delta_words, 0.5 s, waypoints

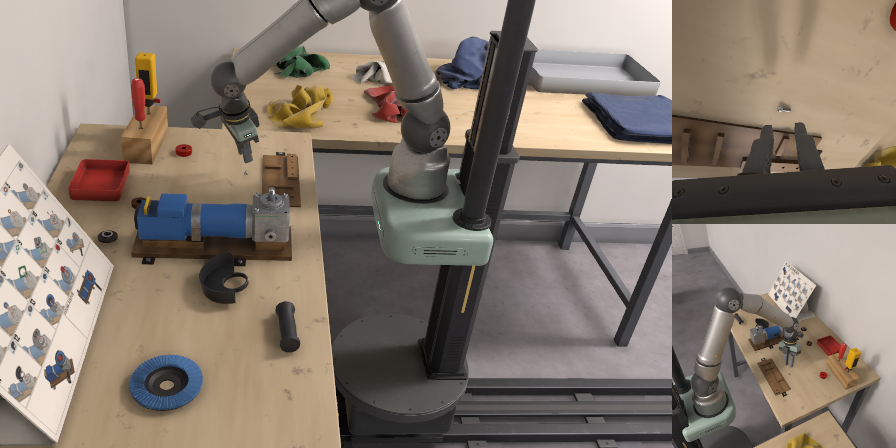R -154 782 1458, 13 94 31, -51 -21 84, 23. Camera 847, 5 55 83, 100 -8 0

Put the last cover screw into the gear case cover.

R right 1 down 3 near 6 tipaway 15 ccw 33 tipright 11
